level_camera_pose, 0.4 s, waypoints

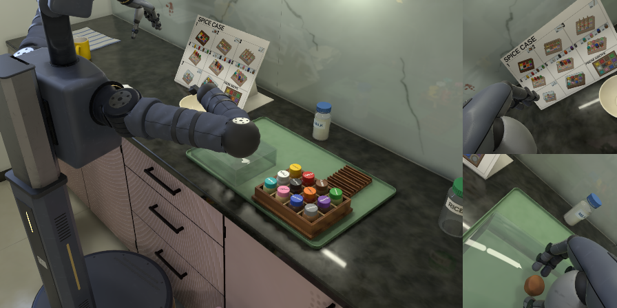R 5 863 1343, 0 100 -1, 76 0 65, 36, tips 15 21 124, 24 72 125, 6 72 125, -10 40 66, -21 39 60. L -302 626 1673, 0 100 0, -64 0 -77, 96, tips 15 12 123, 21 -106 124, 4 -106 125, -13 -107 122, -28 -104 102. Base. Camera 960, 0 57 82, 100 0 0
R501716586500600499576500565036t500500500i500500500m500500500r500500500l500500500 L424657668500600500436500423096t500500500i500500500m500500500r500500500l500500500 B500500500

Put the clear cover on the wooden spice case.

R501718586500600499576500565022t500506500i500492500m500492500
